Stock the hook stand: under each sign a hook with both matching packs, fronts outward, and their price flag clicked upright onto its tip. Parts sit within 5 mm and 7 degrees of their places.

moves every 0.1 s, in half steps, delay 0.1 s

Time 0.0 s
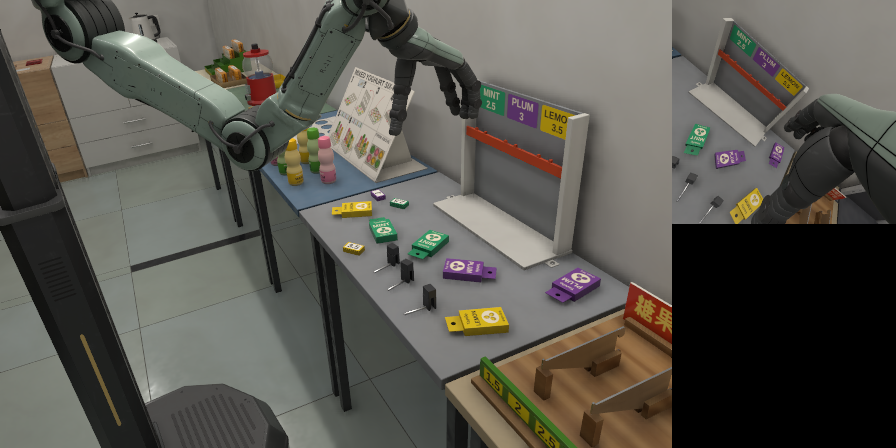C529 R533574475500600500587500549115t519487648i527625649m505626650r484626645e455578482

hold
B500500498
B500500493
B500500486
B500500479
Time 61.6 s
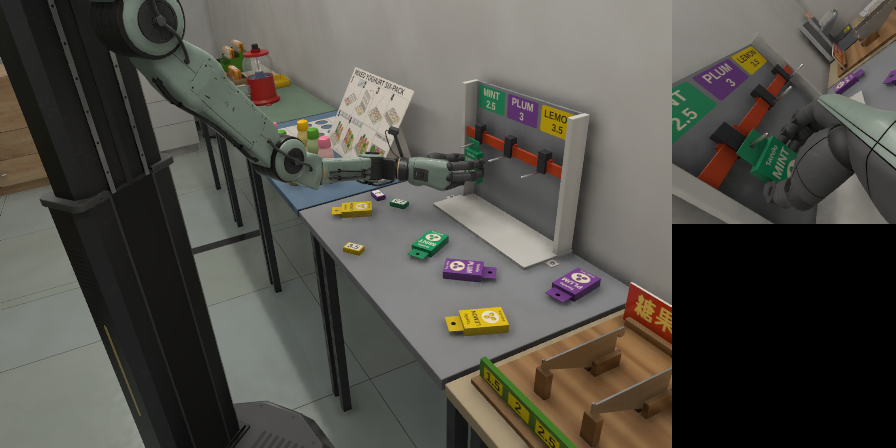C529 R575642576592509539539500408051t519520649i531590650m508590650r487551568e458605524

hold
Rt501507499i500497499m500497499
R500502500t500502500i500499500m500499500
Rt500499500i500501500m500501500
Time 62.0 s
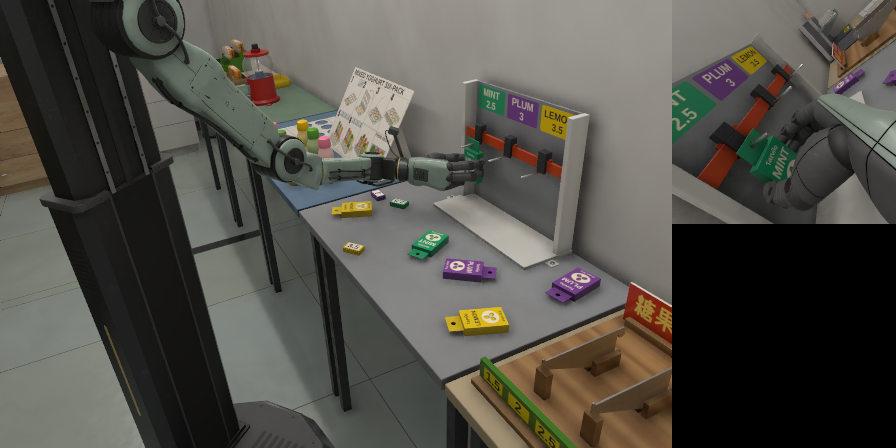C529 R575642576592509539539500408052t520520649i531590650m508590649r487551568e458605524

hold
Rt500499500i500501500m500501500
Ri500501500m500501500
Rt500496500i500504500m500504500
Rt500495500i500506500m500506500r500499504
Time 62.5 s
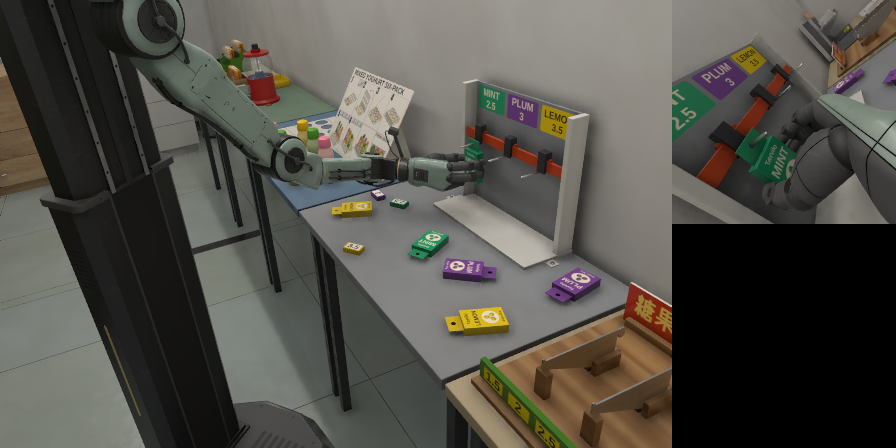C529 R575642576592509539539500408057t520517649i531593650m508593650r487551568e458605524

Rt500497500r500498507
Rr500497508
Rr500499506
R498498501r500500505
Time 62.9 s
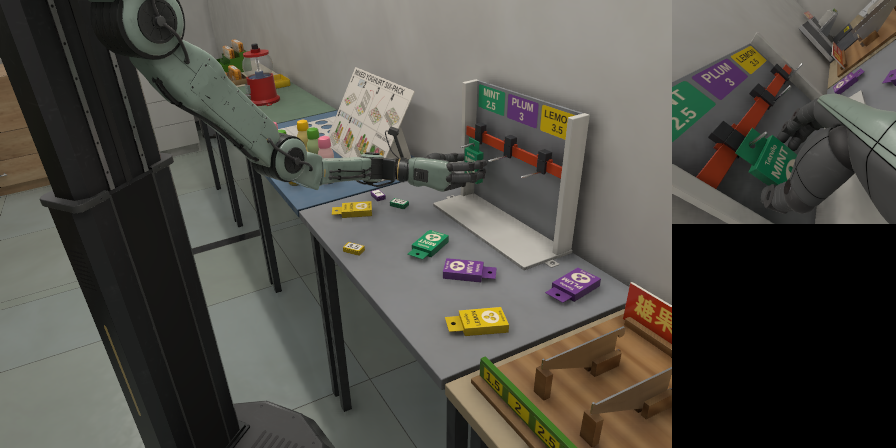C529 R575642576592509539539500408065t520514649i531598650m508598650r487548576e458605524

hold
hold
hold
R481500491t500497500i499504500m500504500
R461500480t500495500i499505500m500505500
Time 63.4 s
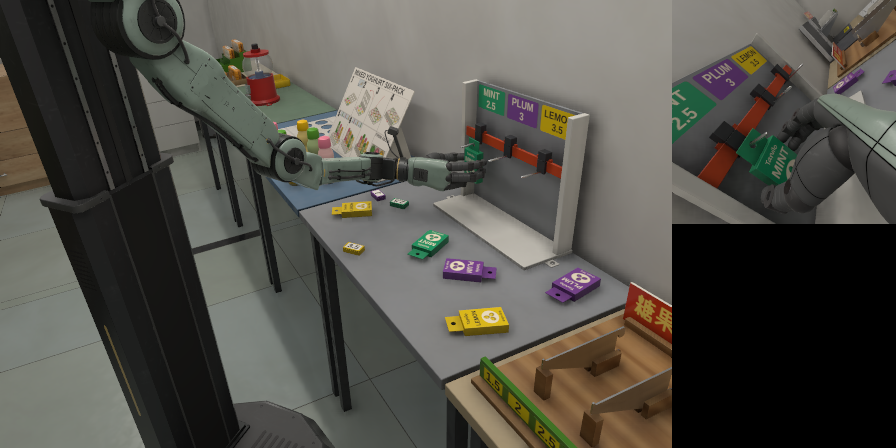C529 R574641576592509539539500408065t520514649i531598650m508598650r487549579e456607523

R450504472493500505500i500504500
R453506468490498511500
R460512463483496521500
R467514460477496528500
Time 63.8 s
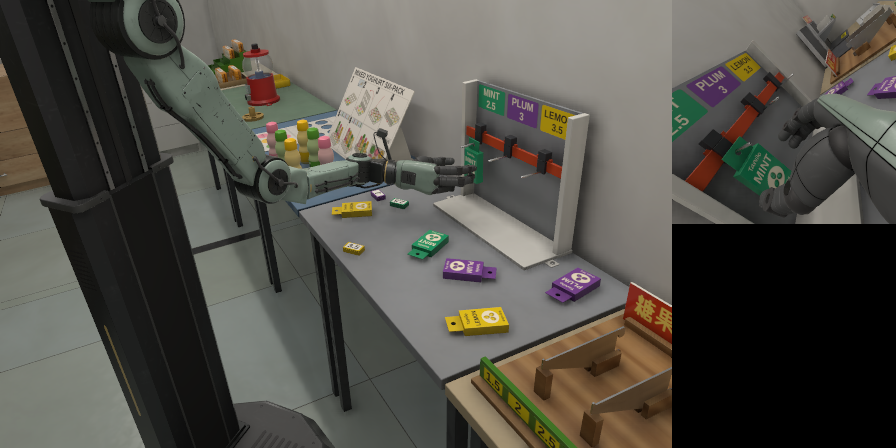C529 R564643570590518539540498409074t520509649i531602650m508603650r487549580e444616511

R471514458474496531500
R472516458473494534500
R474516457472490534500
R476516456470490537500
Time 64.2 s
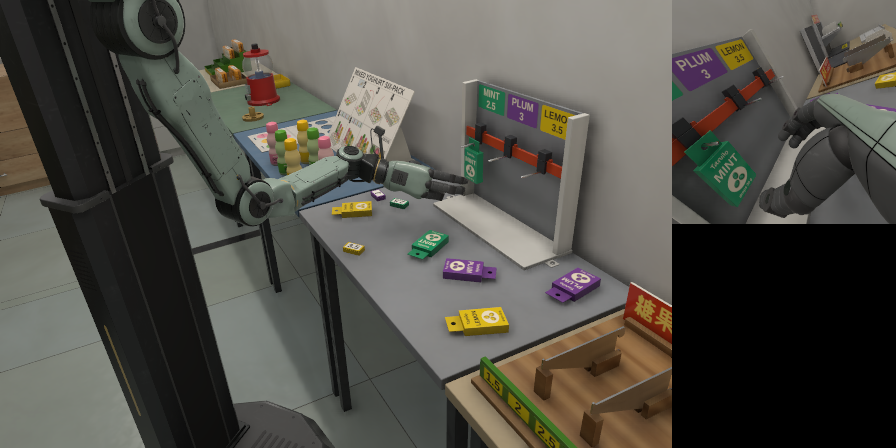C529 R557648561580547537546491412074t520509649i531603650m508603650r487549580e437621501

R477516453471490539500
R476518451469488540500
R476518451468486542500
R476518450467486545500
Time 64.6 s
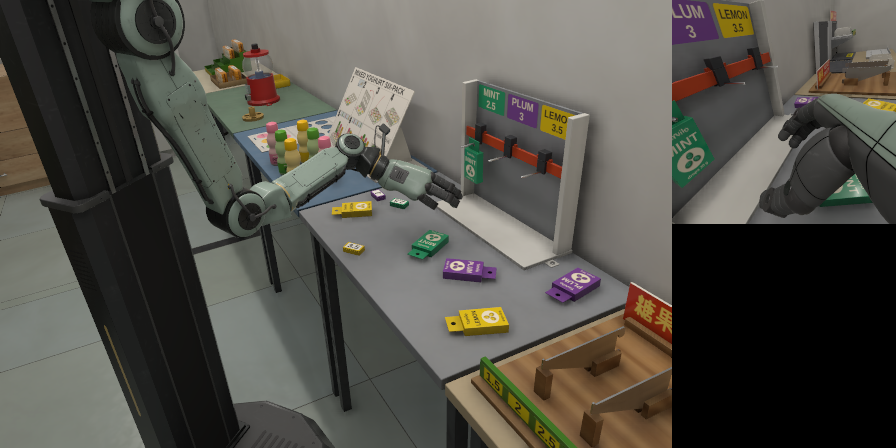C529 R550653550558576529557488419074t520509649i531603650m508603650r487549580e435622496

R473518444466484548500
R472518442467482549500
R476516445468482547500
R479516452472484541500
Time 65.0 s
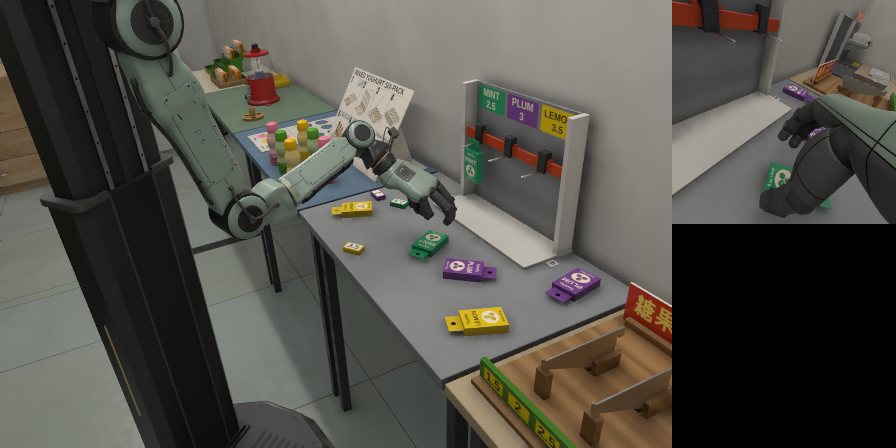C529 R543658537524596514570493429074t520509649i531603650m508603650r487549580e439622496

R484512463478488534500
R488508473485492524500
R494504485492496512500
hold
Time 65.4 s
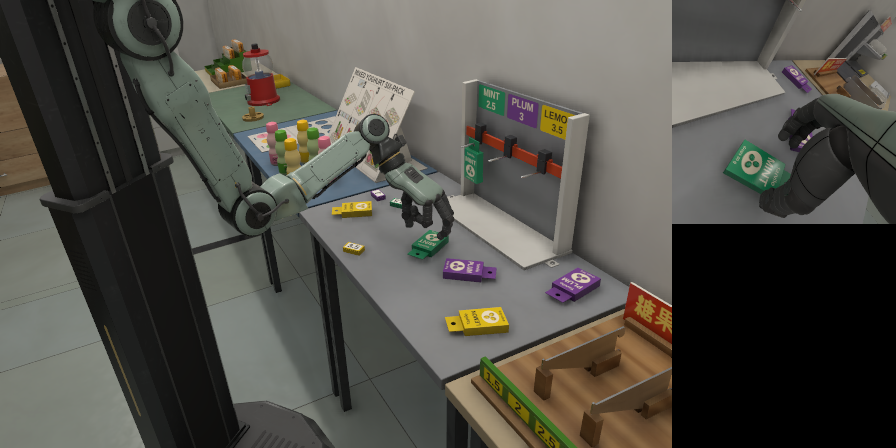C529 R538661529501600501577500436074t520509649i531603650m508603650r487549580e442621497

R500500500498500501500
hold
R500502500
R500518500
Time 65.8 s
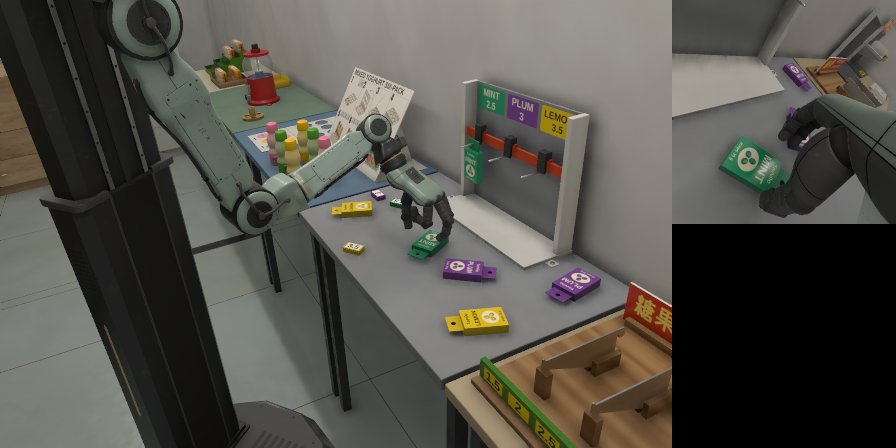C529 R538661529500600500577500436074t520509649i531603650m508603650r487549580e443621497

R500534500t500502500i500498500m500498500
R499542498500498500500t500505500i500495500m500495500
R502542499t500505500
R500532500t500504500i500495500m500495500
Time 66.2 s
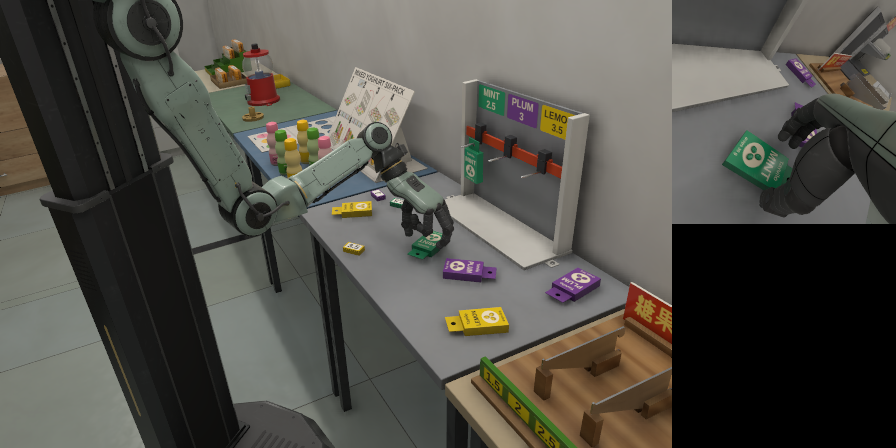C529 R538668529499600500578500437068t520512649i531599650m508600650r487549580e442621496

R500520500t500504500i500495500m500495500
R500510500t500504500i500495500m500495500
Rt500504500i500495500m500495500
Rt500504500i500495500m500495500
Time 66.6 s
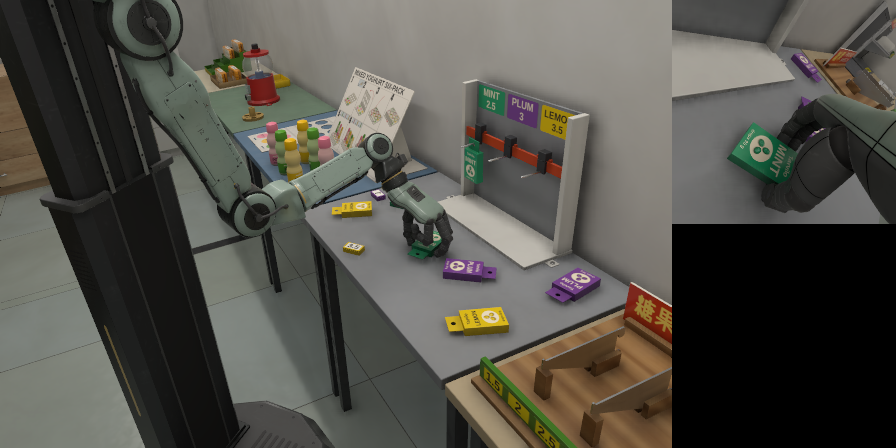C529 R538672529500600500578500437057t520517649i531593650m508594650r487549580e441621496

Rt500504500i500495500m500495500
Rt500499500i500499500m500495500
Rt500503500i500499500m500499500
R500496500t500508499i499497499m500499499r500500497
